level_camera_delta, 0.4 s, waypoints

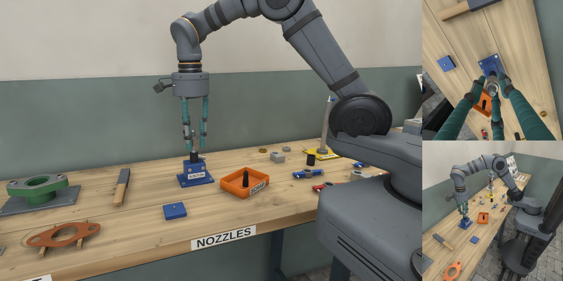R -56 235 682, 0 100 0, -60 0 80, 36. Base. Camera 354, -1 32 95, 100 2 0

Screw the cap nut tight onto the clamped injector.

R499500500500401500500 B500500500
